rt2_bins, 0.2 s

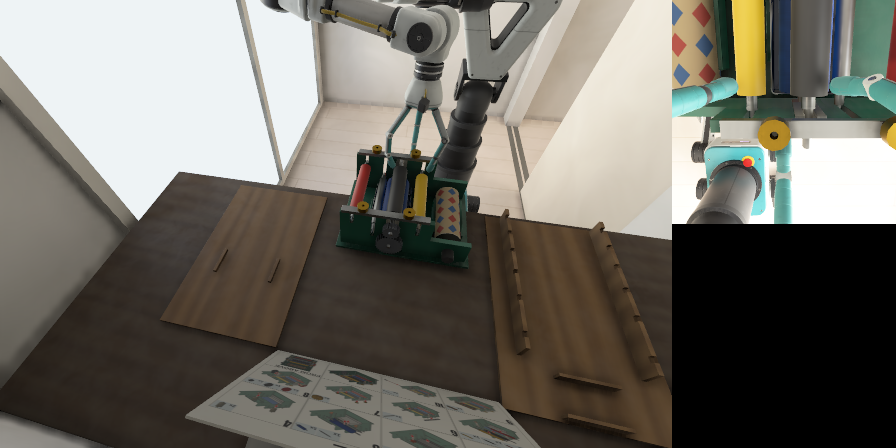R 387 -187 122, 18 0 -98, -50 -86 -9, 69, tips 0 -52 199, 45 25 199, -17 9 199. Base. Camera 1041 -221 644, -61 -17 -77, -22 97 -4

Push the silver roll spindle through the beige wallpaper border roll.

0 128 128 128 128 128 128 140 128 128 128 128 128 128 127 129 127 128 128 128
